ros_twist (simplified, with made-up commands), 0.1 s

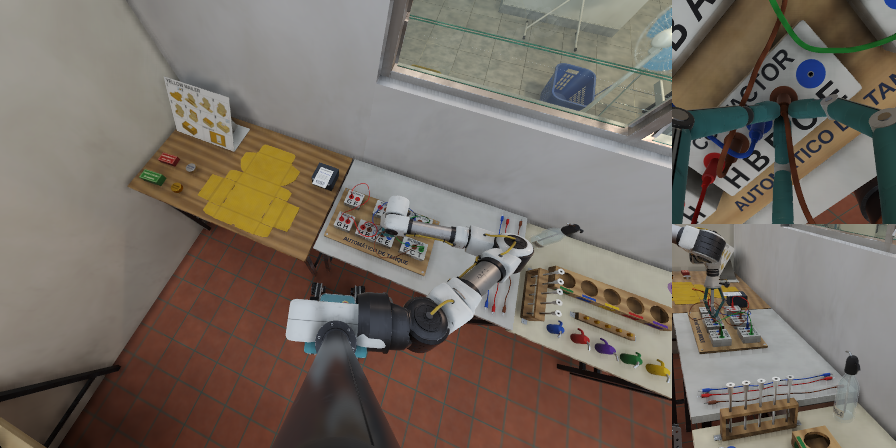R 418 -200 82, 0 0 -100, -100 5 0, 5, tips 0 -10 199, 10 5 198, -5 2 198. Base. Camera 33 -3 1159, 36 3 -93, 8 -100 0

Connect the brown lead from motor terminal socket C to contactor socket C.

twist: {linear: {x: 0.000, y: 0.000, z: 0.000}, angular: {x: 0.00, y: 0.00, z: 0.00}}
gripper: {position: 0.011}
thumb: {thumb_x: 0.000, thumb_y: -0.011, thumb_z: -0.005}
index: {index_x: 0.014, index_y: 0.006, index_z: 0.005}
middle: {middle_x: -0.027, middle_y: 0.022, middle_z: 0.009}
cmd_vel: {linear: {x: 0.000, y: 0.000}, angular: {z: 0.00}}
